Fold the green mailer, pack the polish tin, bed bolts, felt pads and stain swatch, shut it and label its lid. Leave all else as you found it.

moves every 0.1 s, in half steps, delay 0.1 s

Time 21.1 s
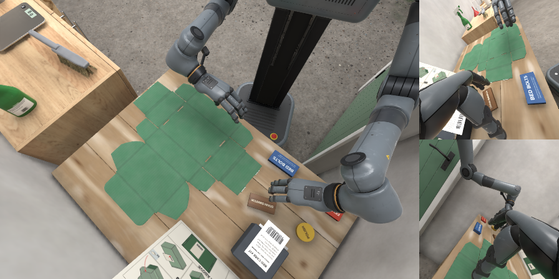C570 R513659337536588470568453443096t517487622i529606623m506607625r482607621e510643440 L557660269509600498597491478096t517513622i529394623m506393625r482393621e626628328

B487500500
B498500490
B502500474
R498500500 L496500499 B501500457
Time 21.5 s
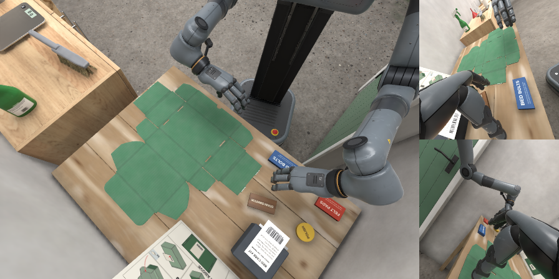C570 R513659342535588470567453442096t517487622i529606623m506607625r482607621e513643448 L558661273508600498597491477096t517513622i529394623m506393625r482393621e628628336

L495494507500502500500 B500500443
R497498508 B500500434
B500500431
R498502498 B500500432
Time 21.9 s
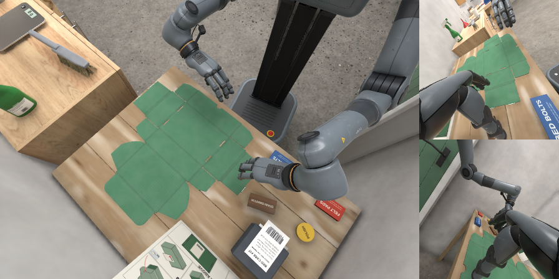C570 R500659356530588464556453432096t517487622i529606623m506607625r482607621e517643458 L532660281508600496591491460096t517513622i529394623m506393625r482393621e614628329

B500500435
B500500442
B500500453
B500500468
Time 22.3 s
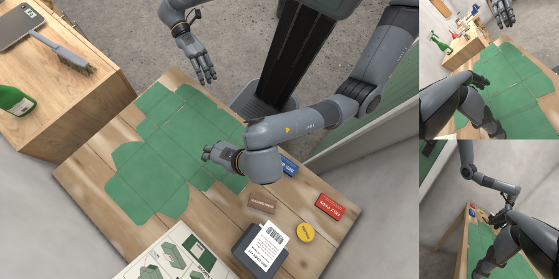C570 R490659372522588459542453422096t517487622i529606623m506607625r482607621e526643470 L506660292507600495582491443096t517513622i529394623m506393625r482393621e595628324

R503500496 B500500485
R503500494 L505500495
L505500497
hold
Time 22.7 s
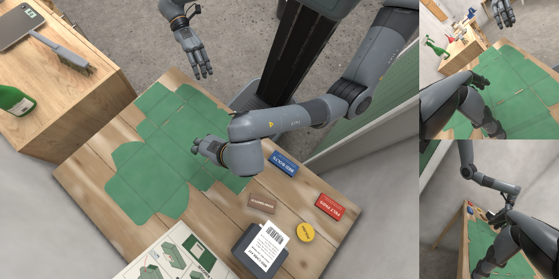C570 R488659376521588458539453421096t517487622i529606623m506607625r482607621e529643473 L501660295507600495579491440096t517513622i529394623m506393625r482393621e589628324

hold
hold
hold
hold
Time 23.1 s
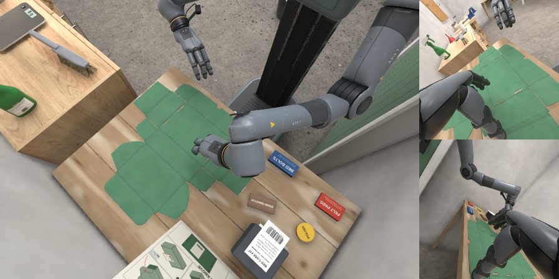C570 R488659375521588458539453421096t517487622i529606623m506607625r482607621e529643473 L501660295507600495580491440096t517513622i529394623m506393625r482393621e590628324

Lt501500500i500499500
Lt524485503i501493497m500495499r500499500
Lt552456495i502478488m500484496r499490497
Lt559426476i504469479m500468489r498480491
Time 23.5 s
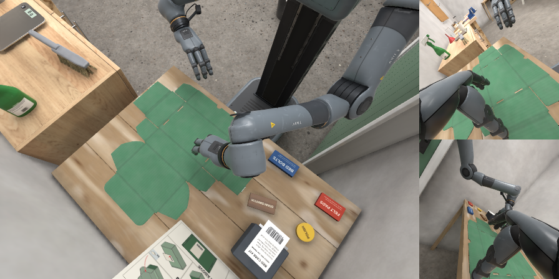C570 R488659375521588458539453421096t517487622i529606623m506607625r482607621e529643473 L501660295507600495580491440096t540500624i530387621m506387624r482391621e590628324

Lt532410457i503470477m500466484r497475486
Lt493421456i502484485m500471482r497474481
Lm500486489
Li500496496m500492492r499489489
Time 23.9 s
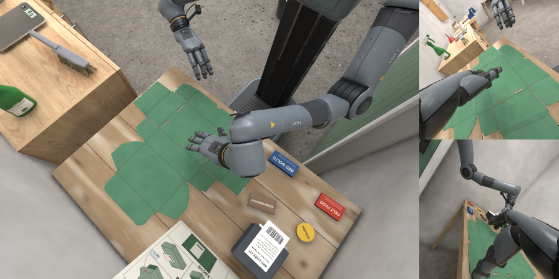C570 R488659375521588458539453421096t517487622i529606623m506607625r482607621e529643473 L501660295507600495580491440036t574409580i533362602m506351606r479363604e590628324

Lt490493497
L498510502
L493538505t500500499i500497496
L491566509t501500500
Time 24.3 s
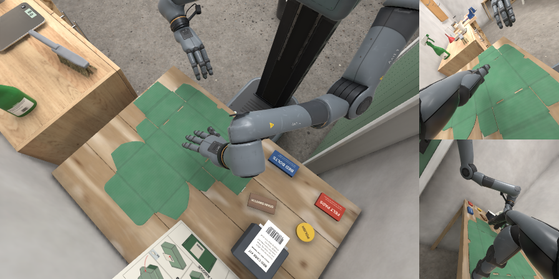C570 R488659375521588458539453421096t517487622i529606623m506607625r482607621e529643473 L501662295507600495580491440028t559397574i533359599m506347601r478356597e589628324

L489578508t499500500
L489580508i500497496
L491576507
L495568505
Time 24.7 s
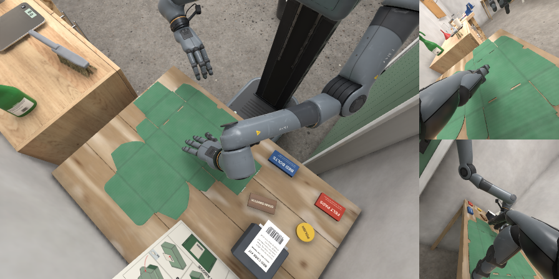C570 R488659375521588458539453421096t517487622i529606623m506607625r482607621e529643473 L498679297507600495580491440028t558397574i533360600m506347601r478356597e588630327

L500538502
L500510500
hold
hold
L500500500
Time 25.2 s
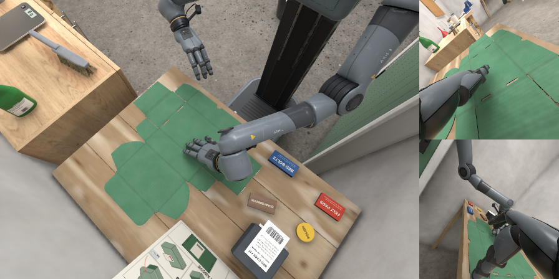C570 R488659375521588458539453421096t517487622i529606623m506607625r482607621e529643473 L498686297507600495580491440028t558397574i533359599m506347601r478356597e587631328

L500506500
L500512500
L500514500
L500512500m500500499
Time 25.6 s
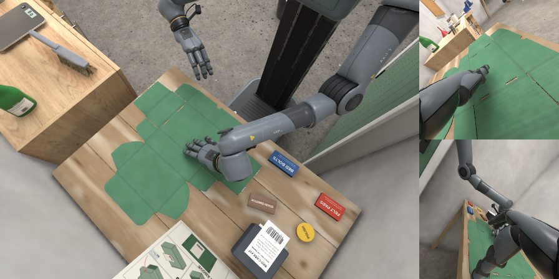C570 R488659375521588458539453421096t517487622i529606623m506607625r482607621e529643473 L498687297507600495580491440028t558397574i533359599m506346601r478356597e587631328

L502514500
L502514502m500502502
L500512502i500498498m500502502
L500512502i500499497m500502502
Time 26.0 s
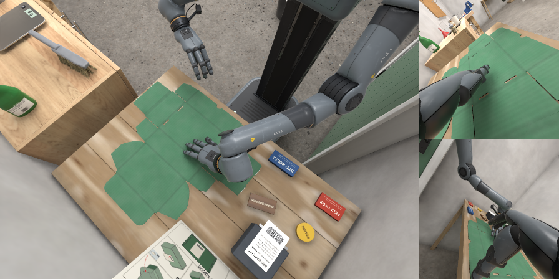C570 R488659375521588458539453421096t517487622i529606623m506607625r482607621e529643473 L498689297505600495580493440029t558397574i533358598m506345598r478356597e587631329

L500512502m500502503
L501512504i500499498m500505507
L506514515i500499497
L513514524i500499497m500504506
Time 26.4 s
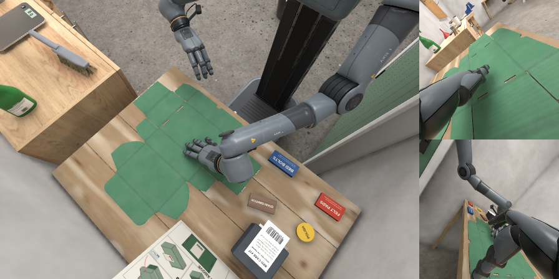C570 R488659375521588458539453421096t517487622i529606623m506607625r482607621e529643473 L498689297504600496580494440030t558397574i533358598m506344598r478355596e587631329

L516516531i500499496m500506507
L516516531m500505507
L516514531i500502500r500501501
L518516531i500499497m500507508
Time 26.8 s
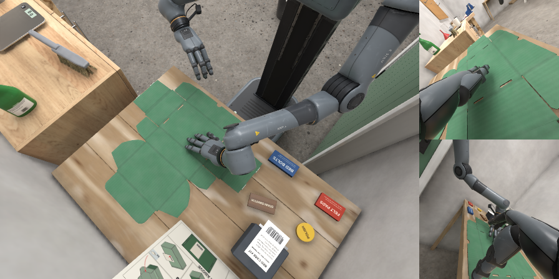C570 R488659376521588458539453421096t517487622i529606623m506607625r482607621e529643473 L500690303503600496581495441031t558397574i533357595m506343596r478355596e591634332

L518516531i500497495m500508510
L518516531i500500501m500509511r500502502
L518516531i500499501m500510511
L518516531i500499501m500511512r500502503
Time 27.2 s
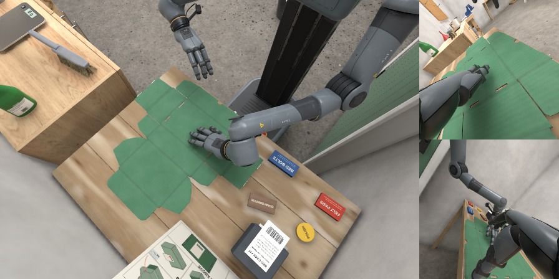C570 R488659376521588458539453421096t517487622i529606623m506607625r482607621e529643473 L502690309502600496581496441032t558397574i534356592m506342596r478355596e596638335

L518518533i500502504m500511513r500502503
L516518529i500502503m500512513
L512518518
Lm500514515r500503503
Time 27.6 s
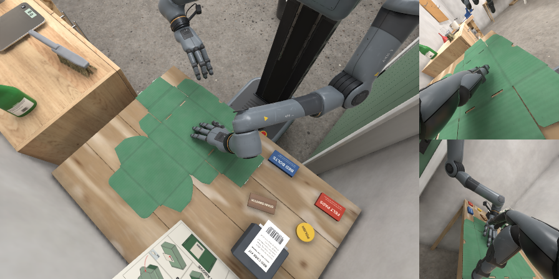C570 R488659376521588458539453421096t517487622i529606623m506607625r482607621e529643473 L504690314502600497581497441031t558397574i533356595m506343597r478355596e599640338

Li500501502
Lm500514514
L505508505i500501501m500515515
L495480509m500515515
L479454517496502487500i500500499m500514514
